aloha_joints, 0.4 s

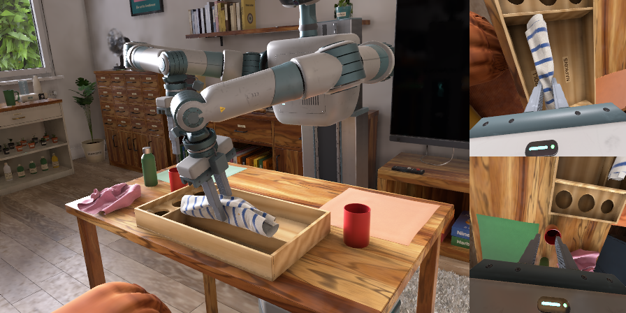R joints 105 42 -101 119 -81 86 -15, 520 -223 152, 0 0 -100, 100 0 0, 40. L joints 94 15 -106 54 114 -93 -56, 701 105 88, -31 0 -95, -95 5 31, 21. Torso joints 604. Base. Camera 1309 674 460, -72 -63 -28, -64 77 -6
[1.639, 0.261, -1.847, 0.946, 1.991, -1.626, -0.981, 0.16, 1.841, 0.733, -1.763, 2.078, -1.411, 1.495, -0.254, 0.31, 0.604, 0.000, 0.000, 0.000]

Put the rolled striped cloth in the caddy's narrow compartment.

[1.631, 0.249, -1.846, 0.908, 1.985, -1.625, -0.995, 0.12, 1.841, 0.733, -1.762, 2.078, -1.411, 1.495, -0.253, 0.31, 0.604, 0.000, 0.000, 0.000]
